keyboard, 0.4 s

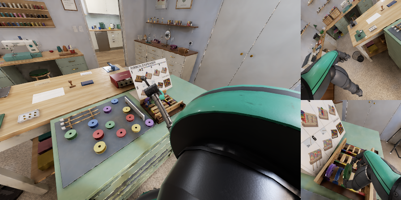R 45 455 566, -25 91 34, 80 0 60, 33, tips 15 13 124, 15 78 125, 6 45 63, -10 42 56, -22 42 51. L -564 108 -185, 0 100 0, 74 0 -67, 96, tips 15 12 123, 21 -106 124, 4 -106 125, -13 -107 122, -28 -104 102. Base. Head -48 37. Camera 563, 3 63 77, 100 -4 0

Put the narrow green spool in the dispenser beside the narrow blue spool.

R> a2 f29 w2 e1 x15
